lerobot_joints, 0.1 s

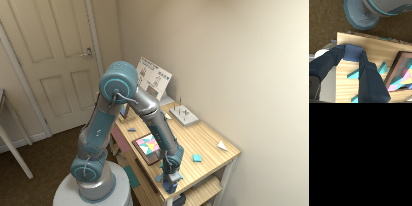R joints 56 19 138 21 29 -45, 253 -250 23, 9 17 -98, 49 85 19, 42. Torso joints 142. Base. Camera -205 -511 840, 68 49 -55, 58 -82 -1
{"j1.pos": 55.6, "j2.pos": 19.2, "j3.pos": 138.3, "j4.pos": 20.9, "j5.pos": 28.8, "j6.pos": -44.7, "grip.pos": 47, "t1.pos": 142.1, "forward.pos": 0.0, "left.pos": 0.0, "turn_left.pos": 0.0}

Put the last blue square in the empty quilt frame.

{"j1.pos": 54.9, "j2.pos": 16.2, "j3.pos": 137.8, "j4.pos": 18.3, "j5.pos": 32.4, "j6.pos": -44.0, "grip.pos": 41, "t1.pos": 142.2, "forward.pos": 0.0, "left.pos": -0.1, "turn_left.pos": 0.0}
